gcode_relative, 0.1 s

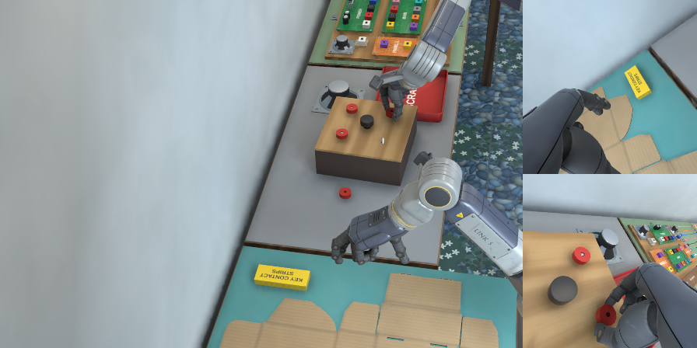R 491 -154 98, 0 0 -100, 52 -85 0, 13, tips 15 27 124, 15 67 126, 6 44 74, -10 41 66, -21 39 60. L 501 358 163, 0 0 -100, -100 0 0, 96, tips 15 12 123, 23 -106 124, 6 -106 125, -10 -40 66, -21 -39 60. Base. Camera 424 1342 1288, 19 -71 -67, -98 -17 -10

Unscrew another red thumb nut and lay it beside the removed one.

T1 G91 G1 X0.0 Y-0.5 Z0.1 A-0.1 B0.0 C11.8 S10.1
T1 M100 (thumb) 0.9 -0.7 -0.6
T1 M100 (index) 0.9 -3.6 -0.9
